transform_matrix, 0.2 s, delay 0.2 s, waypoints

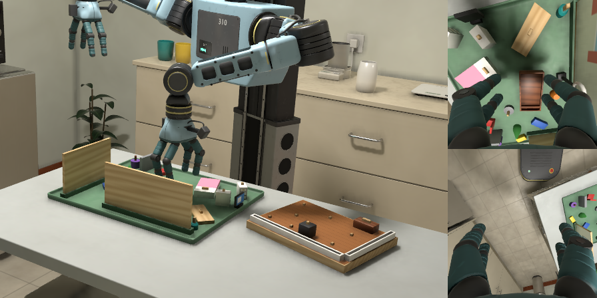R 432 -196 294, 0 0 -100, 0 100 0, 112, tips 19 -66 131, 19 66 131, -19 66 131, -19 -66 131. L 458 309 83, -1 3 -100, 99 16 0, 66, tips 19 41 131, 19 -41 131, -19 -41 131, -19 41 131. Base. Camera 1240 1401 577, -61 -73 -31, -78 63 6
right matrix: -1.000 0.000 -0.001 0.432 0.000 1.000 -0.002 -0.196 0.001 -0.002 -1.000 0.294; gripper: 0.112; thumb: 0.019 -0.066 0.131; index: 0.019 0.066 0.131; middle: -0.019 0.066 0.131; ring: -0.019 -0.066 0.131
left matrix: -0.163 0.987 -0.008 0.458 0.986 0.163 0.032 0.309 0.033 -0.002 -0.999 0.083; gripper: 0.066; thumb: 0.019 0.041 0.131; index: 0.019 -0.041 0.131; middle: -0.019 -0.041 0.131; ring: -0.019 0.041 0.131
base: 0.000 0.000 0.000

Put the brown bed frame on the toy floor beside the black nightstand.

right matrix: -1.000 0.000 -0.001 0.432 0.000 1.000 0.000 -0.197 0.001 0.000 -1.000 0.294
left matrix: -0.162 0.987 -0.001 0.483 0.986 0.162 0.039 0.269 0.039 0.005 -0.999 0.068
